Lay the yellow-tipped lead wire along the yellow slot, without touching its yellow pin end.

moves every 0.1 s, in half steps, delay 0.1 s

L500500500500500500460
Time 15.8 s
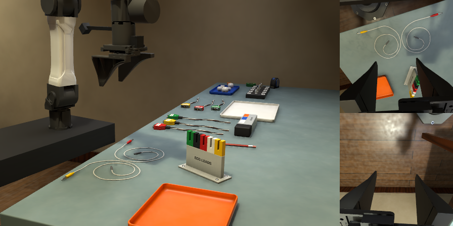C513 R410572344499600500552501585075 L461534478500600500552500586075

L500504500500496500460
L498510500500492500460
L496522501500482500468
L496534501500470500500
L498540500500462500500
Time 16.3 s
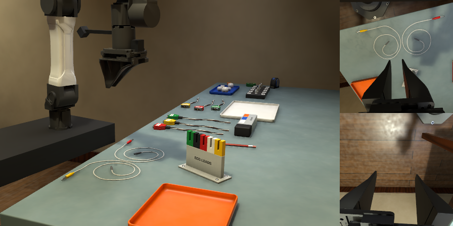C513 R410572344499600500552501585075 L461538478500600500541500591022

L498544500500460500500
L498548500500458500500
L498552500500458500500
L498554500500458498500
L496556499500458498500
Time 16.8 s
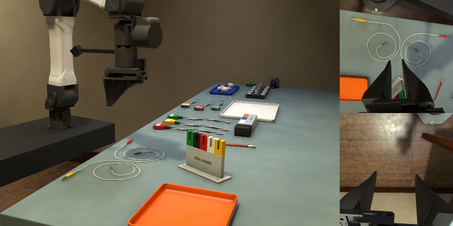C513 R410572344499600500552501585075 L461550478500600500507500600022

L494558499498458500500
L496560499498458500500
L498560500500456500500
L498562500500458500500
L498564502500458500500
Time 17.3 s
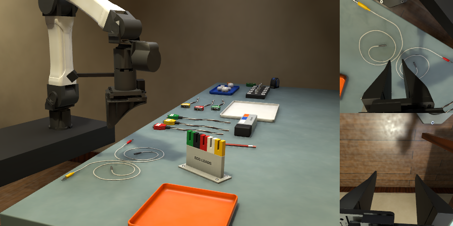C513 R410572344499600500552501585075 L460565478500600500471500596022

L500566502500460500500
L500554502500466502500
L498538502500476502500
L498524500500486500500
hold
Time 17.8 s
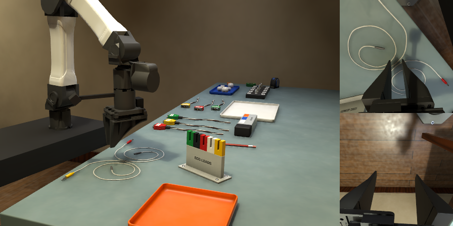C513 R410572344499600500552501585075 L460576478500600499449501586022

hold
L498502502502498502500
hold
L500502502
L500510500498500500500
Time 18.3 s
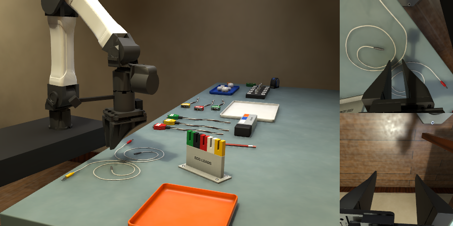C513 R410572344499600500552501585075 L460577478500600500448500585022

L498524498496504501500
L496536499496506501500
L494544499496506501500
L496540499496504501500
L498530500
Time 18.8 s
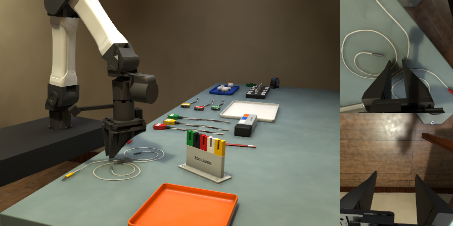C513 R410572344499600500552501585075 L459585477500600497451503587022

L500524498
L498522500
L498520502
L498516500500500502485
L496516501
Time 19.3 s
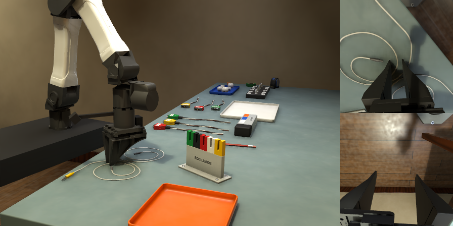C513 R410572344499600500552501585075 L459588477500600496451504587021

L498514500
L498514500498498500497
hold
L498514500500500500506
L498514500
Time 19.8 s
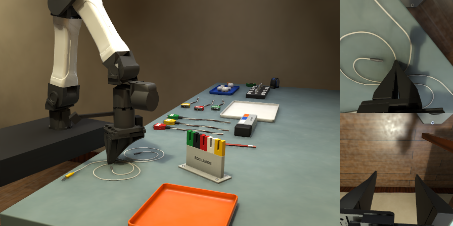C513 R410572344499600500552501585075 L459588477500600496451504587001

hold
L498514500
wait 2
L498506500
L498498500
L502480500500496502500
L506460499500490500500
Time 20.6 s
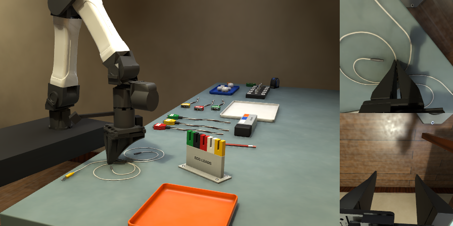C513 R410572344499600500552501585075 L459588477500600496450503587002

L515438492500482498500
L521426489499474496500
L521434491500476498500
L513450494500480500500
L506472497500488500500
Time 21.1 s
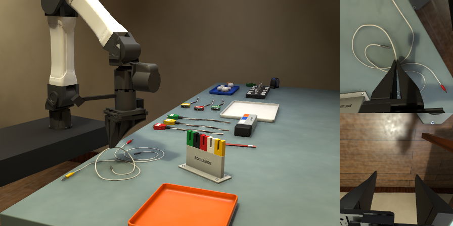C513 R410572344499600500552501585075 L462574476501600496438503579002

hold
hold
hold
hold
hold
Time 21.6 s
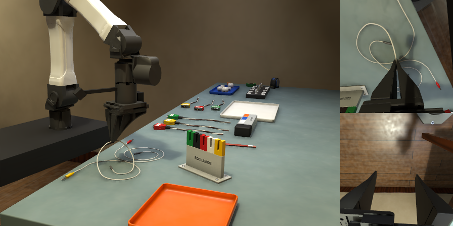C513 R410572344499600500552501585075 L462571475500600496435503576002

hold
hold
hold
L508490499498500498500
L516480496
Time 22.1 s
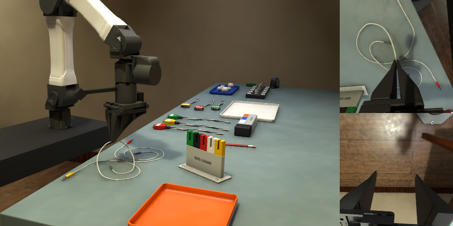C513 R410572344499600500552501585075 L462571475500600496435503576002

L525462490495498497500
L534448485493498495500
L546432481489500494500
L555416478487500494500
L563406475487500494500
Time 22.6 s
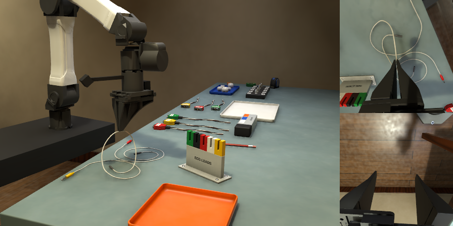C513 R410572344499600500552501585075 L469561473504600491434509575002

L565402474487500494500
L567404474484500490500
L567410474484500486500
L571416472481502482500
L574420469479502479500
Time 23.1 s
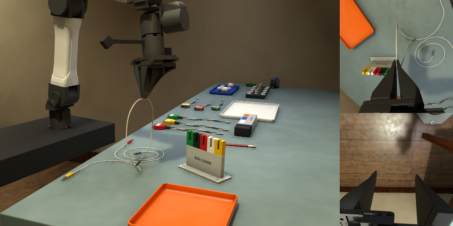C513 R410572344499600500552501585075 L487536465514596477436526572002

L578424469476502475500
L582426468476502471500
L584430466475500469500
L584432466475500469500
L583436470475502469500
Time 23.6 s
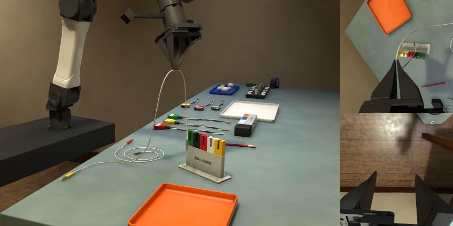C513 R410572344499600500552501585075 L507518457535584459447554565002

L582440478478502471500
L577452491482500474500
L575462501484500476500
L569476514489502479500
L566486525491502481500
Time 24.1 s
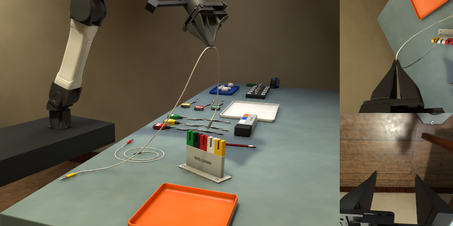C513 R410572344499600500552501585075 L526506454551566446462574555002

L561496532493500483500
L555504534496500486500
L545516530
L538530525
L525544517503500506500
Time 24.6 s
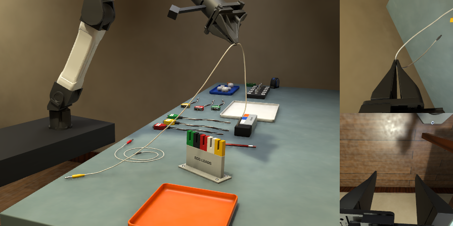C513 R410572344499600500552501585075 L539507461558559443470580552002

L514556510504500514500
L505566503507500517500
L498572498509500519500
L494576501509500521500
L492580497509500523500
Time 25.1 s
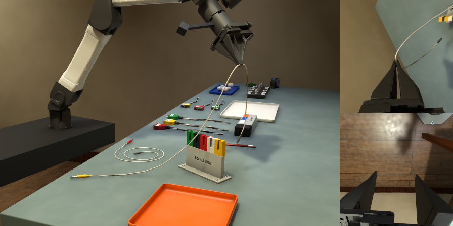C513 R410572344499600500552501585075 L540521463550568447461573556002

L489582495509502523500
L485582494509502523500
L483582494509500523500
L481582493509500523500
L483580492507500523500
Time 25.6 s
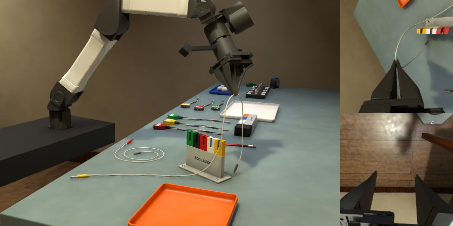C513 R410572344499600500552501585075 L538540462536580452449560561002

L482576490507500521500
L485566492507500519500
L487552494506500515500
L491540495506500511500
L493526497505500507500
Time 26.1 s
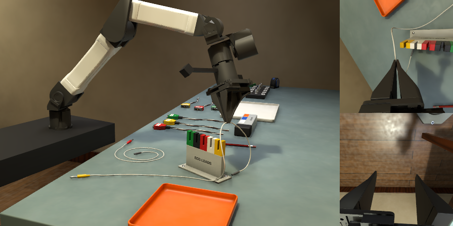C513 R410572344499600500552501585075 L535554460525586456441550564002

L495514497
hold
hold
L500506500
hold
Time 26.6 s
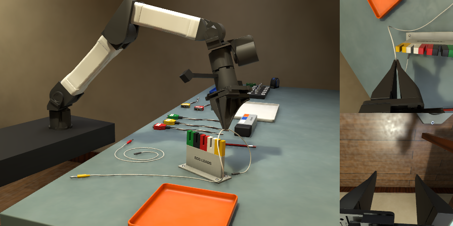C513 R410572344499600500552501585075 L534557460523588458440547565002

L497506496500502502500
L498514500500508502500
L498524500500514500500
L498530500500514500500
L500528500500510500500
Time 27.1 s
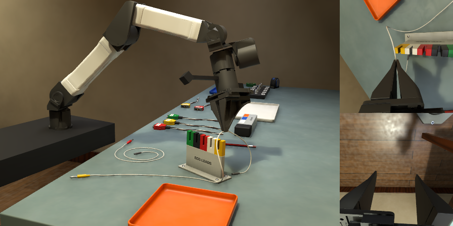C513 R410572344499600500552501585075 L533560460520588457444546568002

L504524499
L506522499
L507526503
L503530506
L498530502
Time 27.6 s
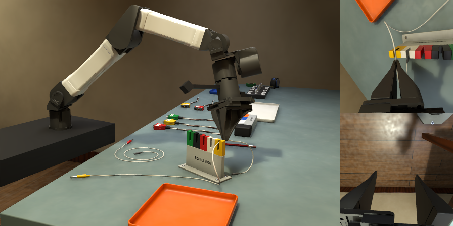C513 R410572344499600500552501585075 L534564460519588456446547570002

L496528501
hold
L501512504
hold
hold
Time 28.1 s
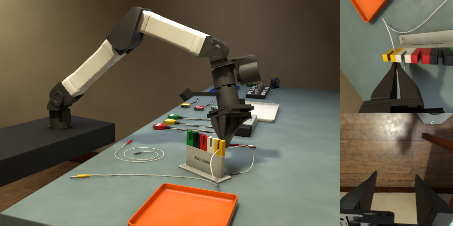C513 R410572344499600500552501585075 L534568460519588456446546570002

hold
hold
hold
hold
hold
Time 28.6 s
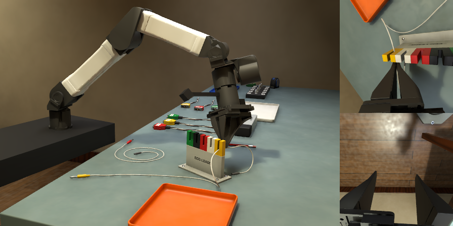C513 R410572344499600500552501585075 L534568460519588456446546570002

hold
hold
hold
hold
hold
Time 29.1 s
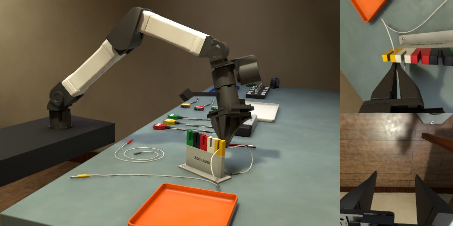C513 R410572344499600500552501585075 L534568460519588456446546570002

hold
hold
hold
hold
hold
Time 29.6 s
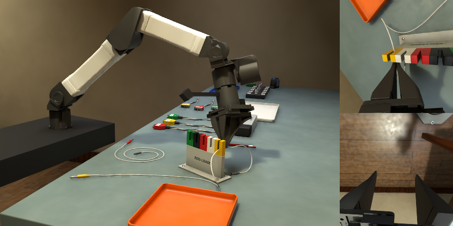C513 R410572344499600500552501585075 L534568460519588456446546570002

hold
hold
hold
hold
hold
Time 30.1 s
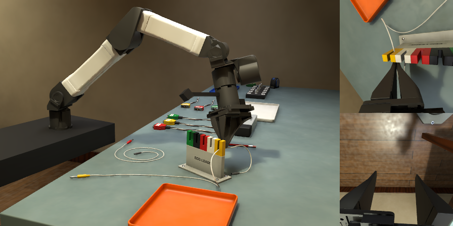C513 R410572344499600500552501585075 L534568460519588456446546570002

L500506500498500502518
hold
hold
hold
L502504502500500500500
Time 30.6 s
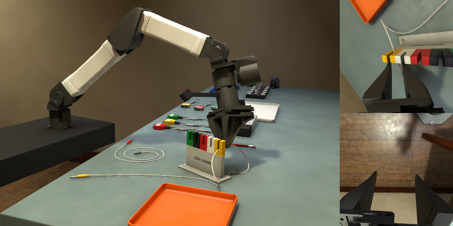C513 R410572344499600500552501585075 L534569460518588456446546570020

L501500504
L501494508
L500480514
L499462520
L495442523
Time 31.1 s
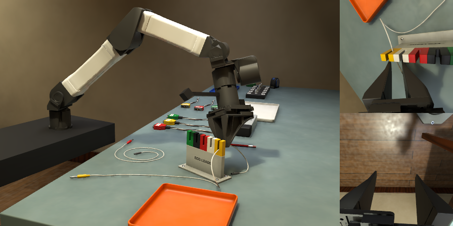C513 R410572344499600500552501585075 L534568461518588456445546570020

L492424525
L488414526497500494500
L488410526
L489426520497500494500
L492448513
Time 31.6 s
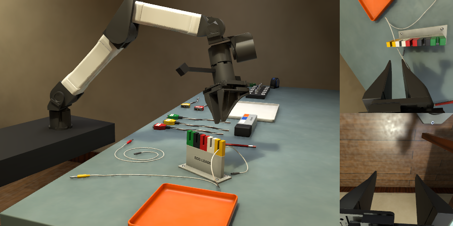C513 R410572344499600500552501585075 L531550468519587455446547569020

L491470509
hold
hold
hold
hold
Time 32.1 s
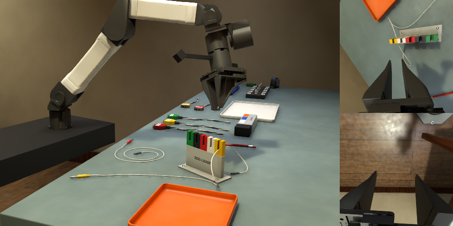C513 R410572344499600500552501585075 L530546469519587455446548569020

hold
hold
hold
hold
hold
